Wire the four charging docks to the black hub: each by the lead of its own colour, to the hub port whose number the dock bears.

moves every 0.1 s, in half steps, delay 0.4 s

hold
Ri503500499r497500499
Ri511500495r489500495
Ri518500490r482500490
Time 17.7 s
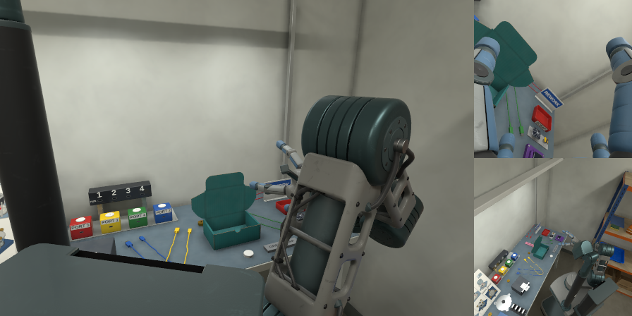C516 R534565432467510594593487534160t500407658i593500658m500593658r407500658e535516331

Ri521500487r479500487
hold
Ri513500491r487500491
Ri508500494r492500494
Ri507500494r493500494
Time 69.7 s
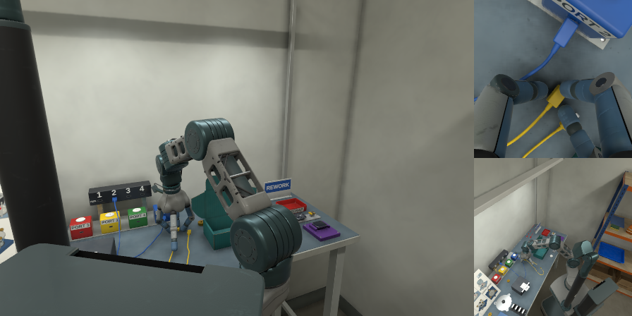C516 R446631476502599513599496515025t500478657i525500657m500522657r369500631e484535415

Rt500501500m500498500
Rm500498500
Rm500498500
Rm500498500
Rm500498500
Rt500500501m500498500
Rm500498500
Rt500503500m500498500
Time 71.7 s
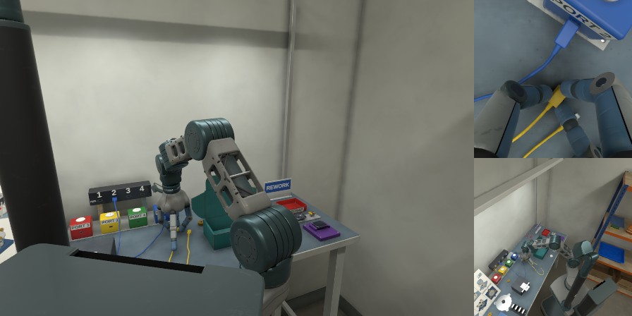C516 R446631476501599513599497515012t500486658i526500657m500517659r369500631e484535415

R500464500t500501498
R500448500t500503498m500495498
R500440500t500506498
R500436500
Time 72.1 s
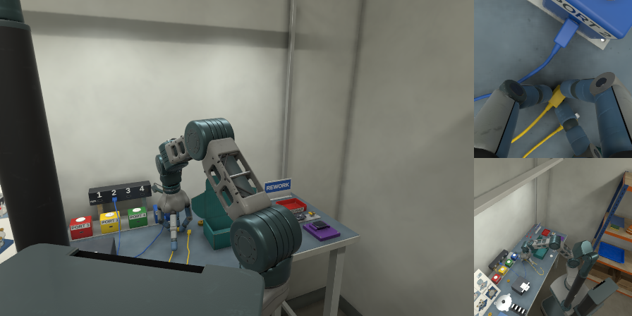C516 R446630476502599513599496515013t500484658i526500657m500516659r369500631e484534415

R500444500
R500460500
R500476500
hold
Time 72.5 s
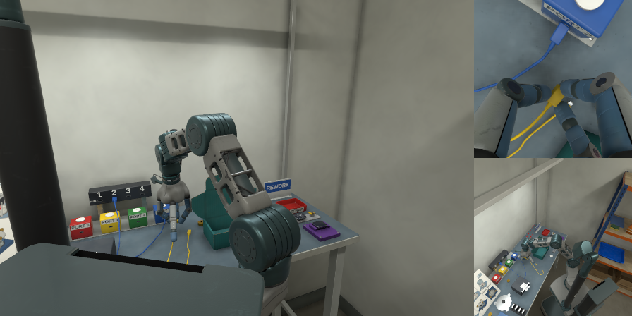C516 R446621476502599513599496515012t500484658i526500657m500515659r369500631e485531413

hold
hold
hold
R488484493t500507497i540500506m500487494r507500507
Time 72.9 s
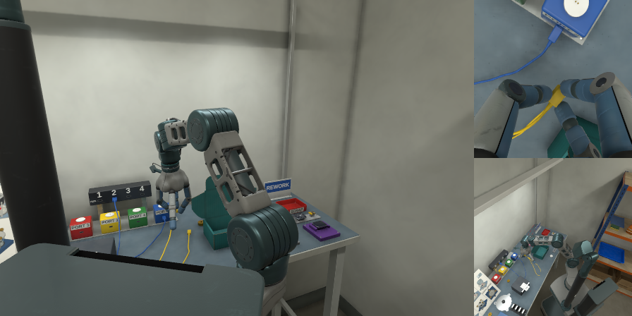C516 R446611476502599513599496515012t500485658i526500657m500516659r369500631e486528411

R473464485t500520487i593500485m500466477
R460442472t500532476i582500488m500451457
R455428461501498502500t500535472i549500487m500448450r506500506
R457420446505488509500t500534474i508500496r507500506
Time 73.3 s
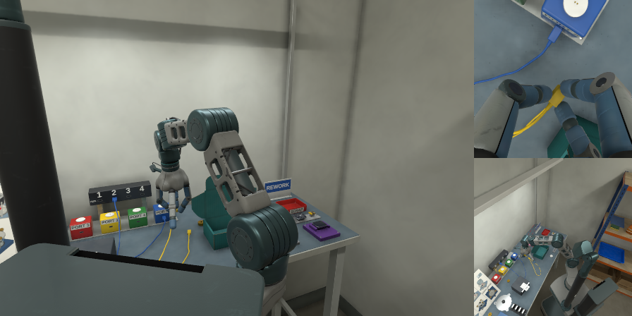C516 R446611476502599513599496515012t500485658i526500658m500516659r369500631e486528411

R465416431511478516500t500533475i494500503m500448449
R473412422514472521500i493500504r507500505
R473410416517470522500i494500503r507500505
R470416413519468522500r507500505
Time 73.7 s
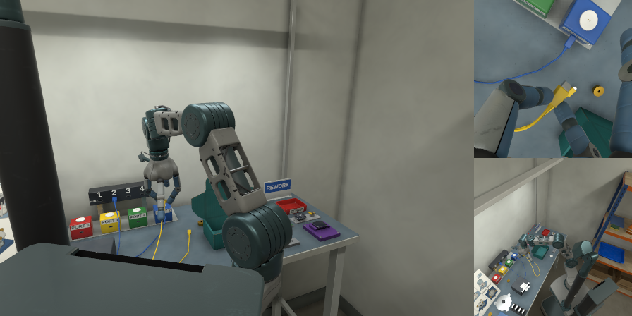C516 R437598469500599514599498517008t500488656i608500651m500515659r377500639e484524408

R467422408518468520500i497500501r507500505
R462432405520470519500i498500501r507500505
R456442400522472519500r507500505e551492445
R451450398524472518500r507500504
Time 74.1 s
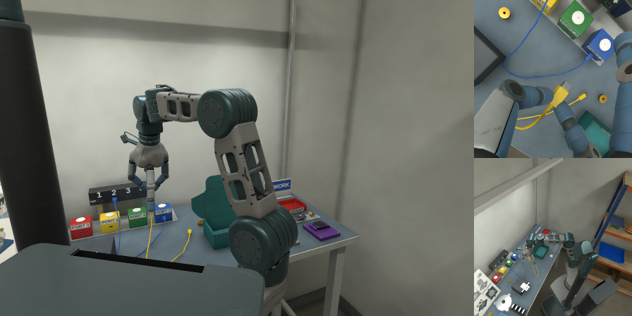C516 R430579452481595524592509537008t500488656i600500654m500515659r385500645e496516393

R448456394524472518500r508500504
R444466402526474517500r507500504e529496506
R448472409528476517500r507500503e513498531
R453478420522480512500e491500540
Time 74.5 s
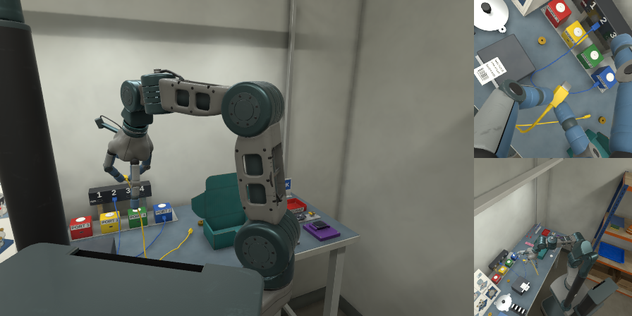C516 R421565432463587533580512558008t500488656i598500656m500515659r393500651e508512379

R458482429517486509500e466502541
R457486433517488508500e441502555
R459488437519488507500e417504566
R464492448516490506500e414504555
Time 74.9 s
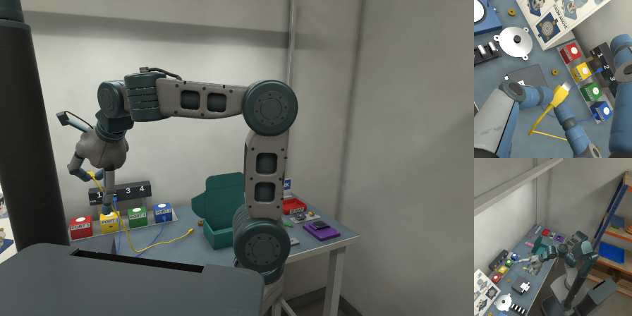C516 R409557411445573540566508575008t500488656i598500656m500515659r401500655e514512379

R474494462512494505500e428502532
R487496479e459500510
Re484500501
hold
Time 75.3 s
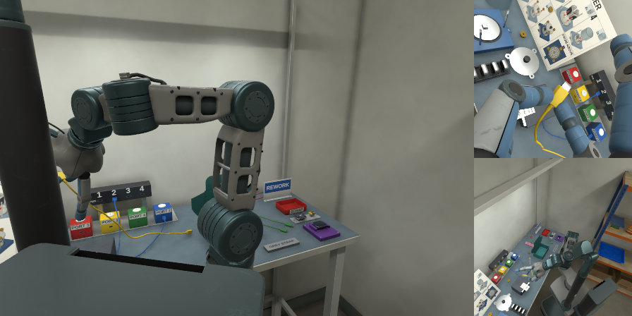C516 R400554396436564543557502582008t500488656i597500656m500515659r403500656e499513393

hold
hold
hold
Rt500532476m500448448
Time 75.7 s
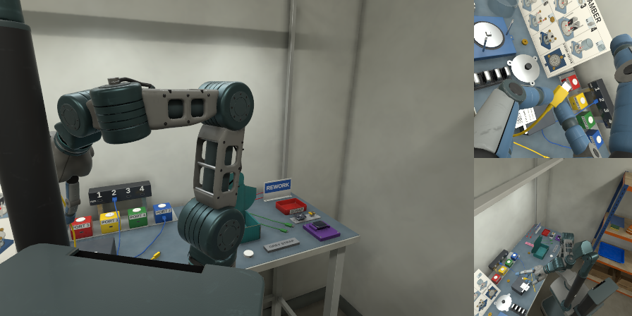C516 R398553394435562544557500582008t500488656i597500656m500515659r403500656e494513395

hold
hold
hold
R509508516499502496500
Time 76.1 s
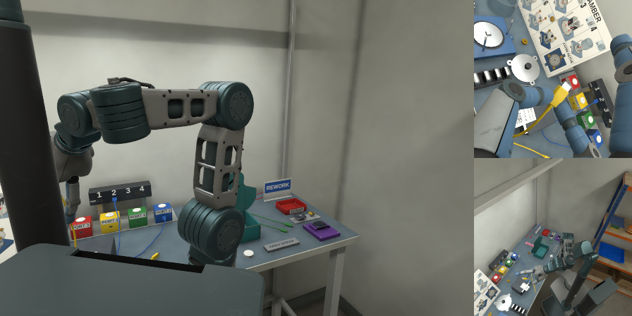C516 R398553394435562544557500582008t500488656i597500656m500515659r403500656e494513395

R521516536496506493500
R535524563493512490500
R545532583490516486500
R548538599492520486500
R546544605492522488500
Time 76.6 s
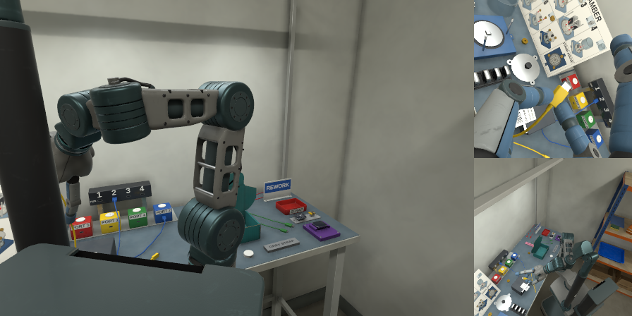C516 R399554396437563545558500582008t500488656i597500656m500515659r403500655e496513396

R530550608493522490500
R510554612494522493500
R480558610495522497500
R458560604494520502500
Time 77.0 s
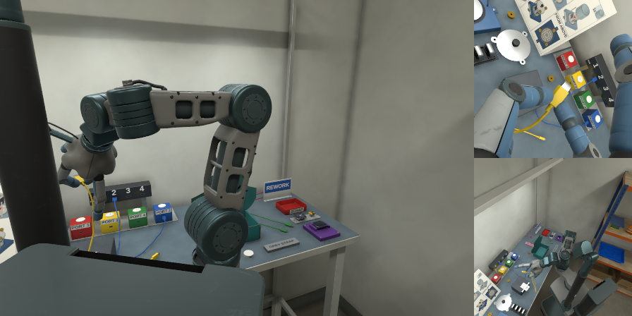C516 R407561412447571547566499575008t500488656i597500656m500515659r403500655e504514395

R441562597495518504500t500532477m500448447
R435564592495518504500
R429570584494520502500
R425574576496520499500
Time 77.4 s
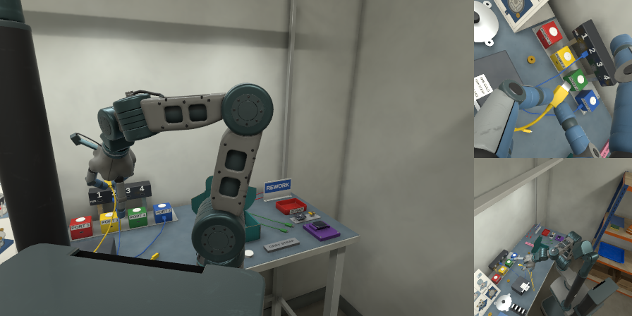C516 R409574438461576552579499562008t500488656i597500656m500515659r403500655e498512386

R424578566499520496500
R428576559500520494500
R437564550502516493500
R452548541502510493500t500533474m500449450
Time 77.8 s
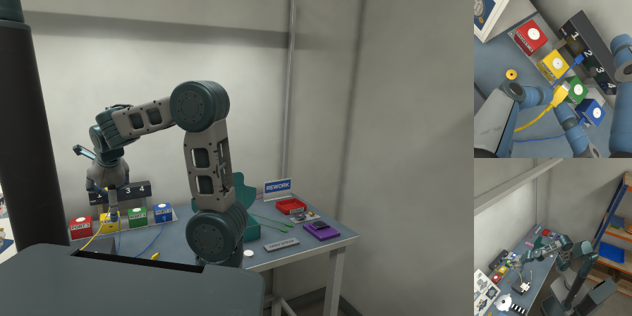C516 R397587455467579552586502551008t500487656i597500656m500515659r403500655e479513391

R467532537
R476522532502502499500
R487512520
hold
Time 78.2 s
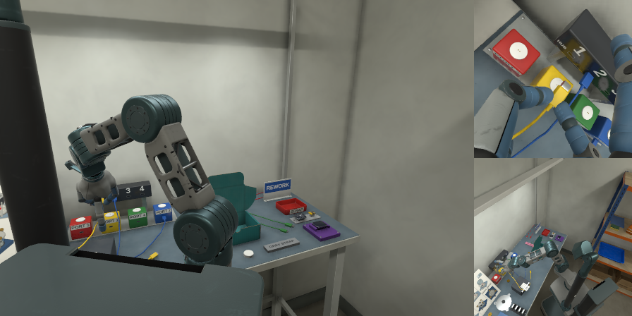C516 R382604470480581555593498538008t500487656i597500656m500515659r403500655e449523401

hold
hold
R500500500t500532478i508500496
Ri516500490
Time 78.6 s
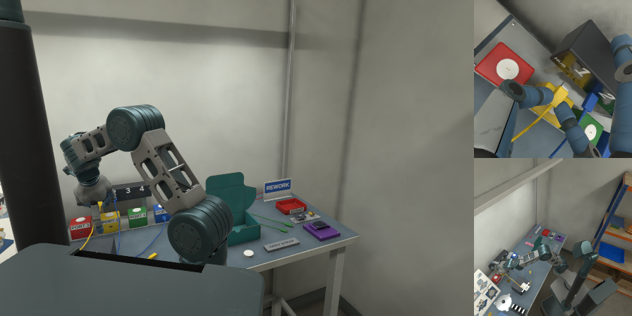C516 R378608475482581556593496536008t500488656i597500656m500515659r403500655e444526404

hold
hold
hold
Ri502500499
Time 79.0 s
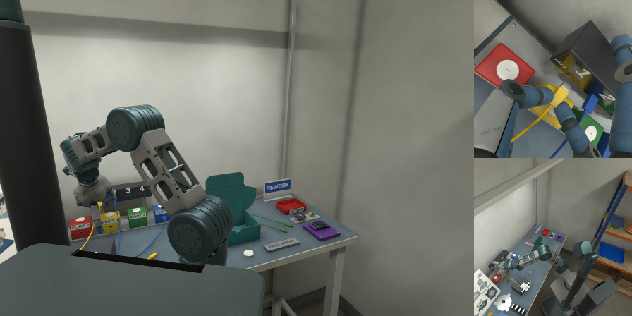C516 R378608475482581556593496536008t500487656i600500654m500515659r403500655e444526404

hold
hold
hold
R496502507
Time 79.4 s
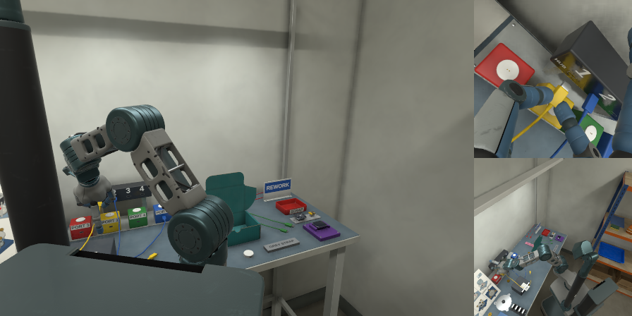C516 R378608475482581556593496536008t500487656i614500646m500515659r403500655e444526404

R494506516
R492506517
R495502512
R498498507502500499500
R498498507
R497496505
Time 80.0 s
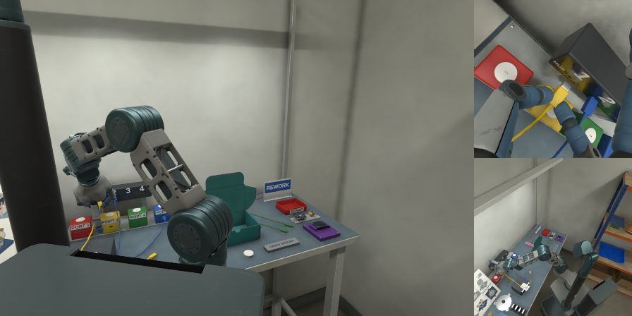C516 R378608477482581556593496536008t500487656i614500646m500515659r403500655e443527405

R499490504500500500500
R499488504
R497488505
R497490505
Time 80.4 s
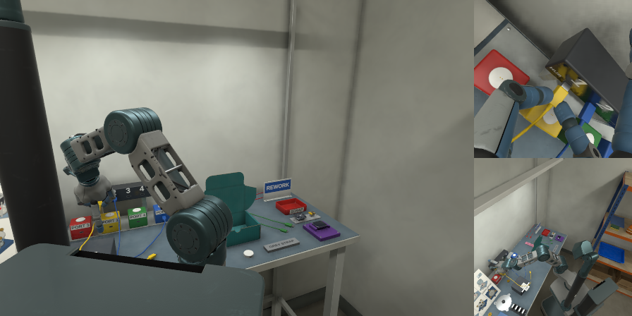C516 R377609479482581556593496536008t500487656i614500646m500515659r403500655e442528406

hold
hold
hold
R498498507
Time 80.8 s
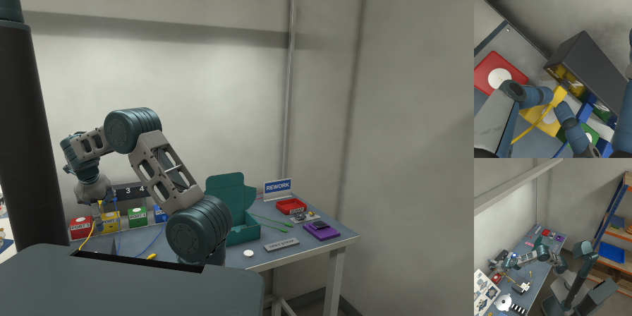C516 R377607479482581556593495536008t500487656i614500646m500515659r403500655e442527406

R497498509
R495498512
R494498514
R494498514
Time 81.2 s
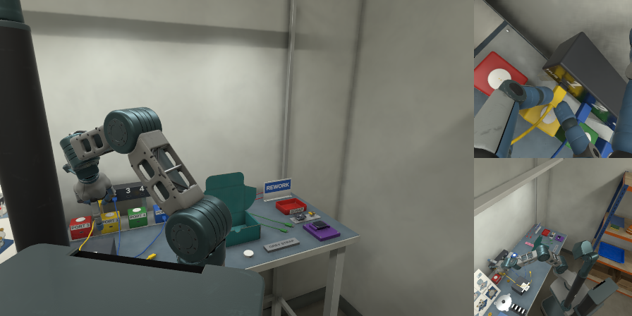C516 R377607479482581556593495536008t500487656i614500646m500515659r403500655e442527406

R492498517
hold
hold
hold
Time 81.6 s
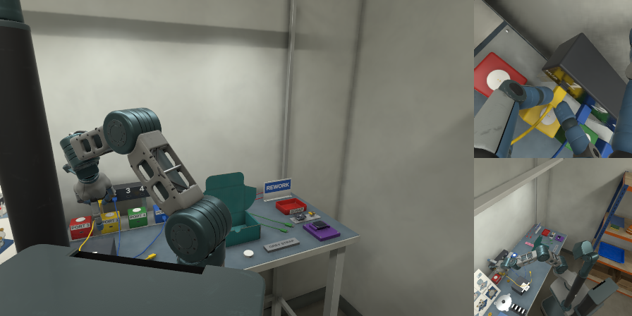C516 R376607480483581556593495536008t500487656i614500646m500515659r403500655e441528406

hold
R499498504
R502498499
R501498498
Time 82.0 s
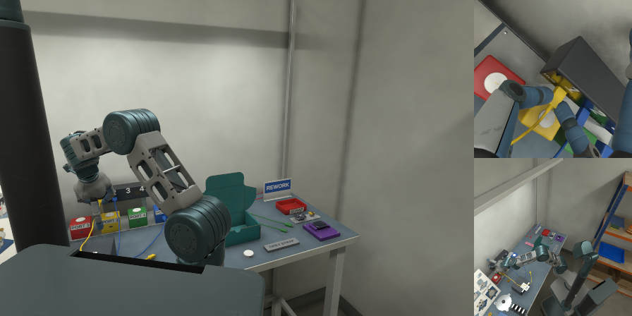C516 R376607481483581556593495536008t500487656i614500646m500515659r403500655e441528407

R503498495
hold
R503498495
hold
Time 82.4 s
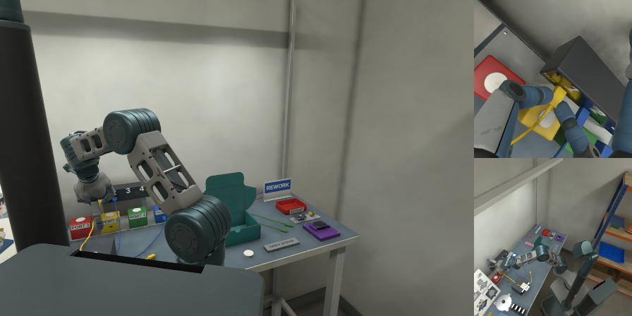C516 R376607481482581556593496536008t500487657i614500646m500515659r403500655e442528406

hold
Rt500496499i508500494m500485488r478500487
Rt500487501m500511498
Rt500485501m500513498
Rt500489500i505500496m500516500r489500492
Rt500498500m500507501r492500493
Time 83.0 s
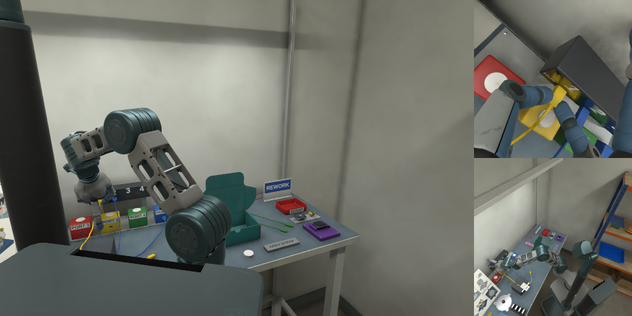C516 R376607481482581556593496536009t500487657i614500646m500515659r403500655e442528406

Rt500504500m500499501
hold
hold
hold
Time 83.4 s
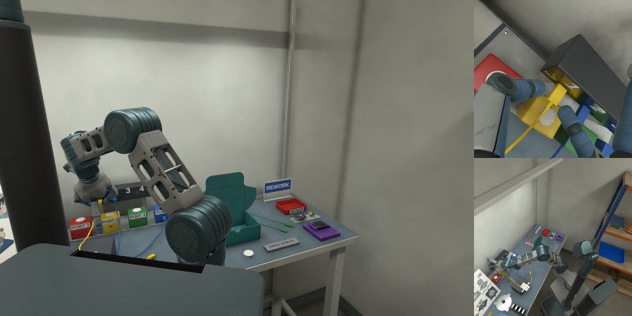C516 R376607480482581556593496536033t500473658i622500640m500524656r382500643e442528406

hold
hold
hold
R503494495
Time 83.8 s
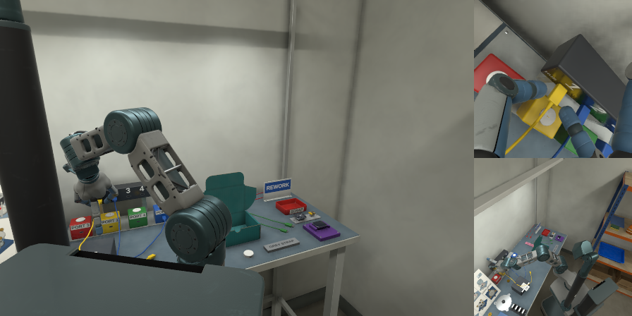C516 R376607480482581556593496536028t500477658i624500638m500524657r376500638e442528406

R504480486
R508468477
R511464467
R513470465
R513480467
R510492476
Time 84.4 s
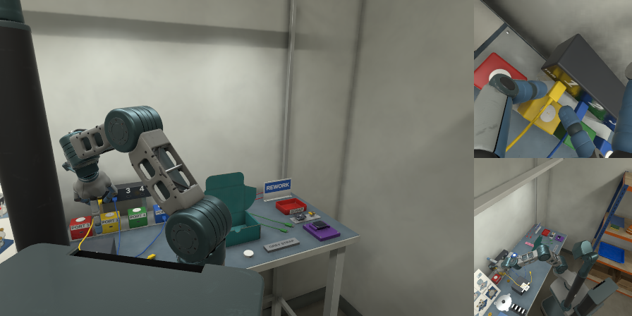C516 R377604478482580557593496536028t500477658i624500638m500523657r376500638e443526405

R505498490
hold
hold
Rt500501500i498500501m500499501r497500497
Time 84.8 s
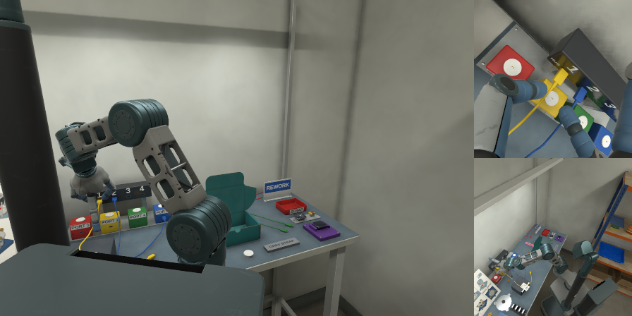C516 R380599471482580556593496536028t500477658i624500638m500523657r376500638e448522401

Ri487500510
Ri485500512
Ri479500514m500499500
Ri478500512
Ri478500511
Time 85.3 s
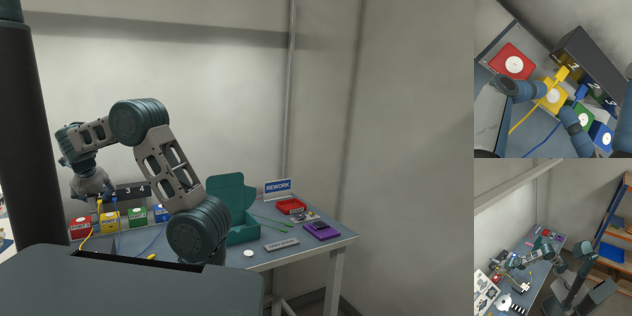C516 R380598470482581556593496536027t500477658i624500638m500523657r376500638e448522400

Ri477500509
Ri476500508
Ri476500506
Ri476500504
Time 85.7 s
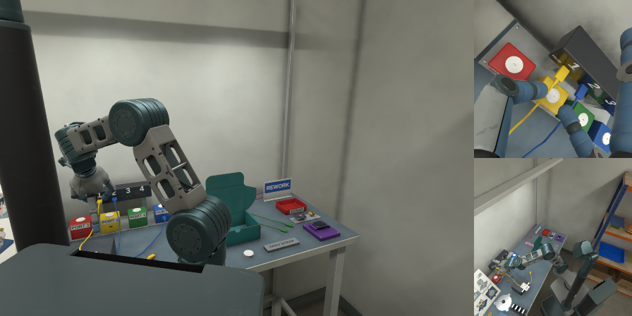C516 R380598470482581556593496536026t500478658i603500653m500523658r373500635e448522400

Ri476500503
Ri476500501
R503498497498502501500i476500499
R516490489494506502500i480500498
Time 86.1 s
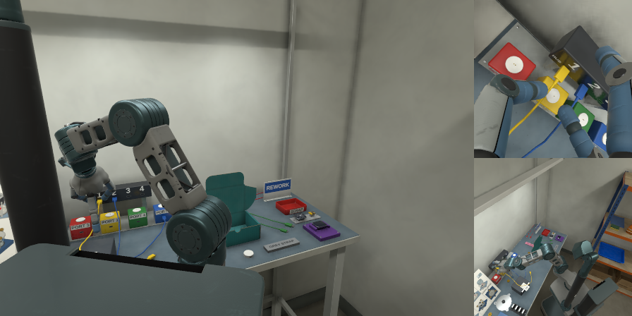C516 R380598470482581556593496536026t500478658i573500664m500522658r373500635e448522400

R532480480488512503500i484500497
R556470465483522505500i488500497
R576468453476530505500i491500496
R589482442473538506500i492500496
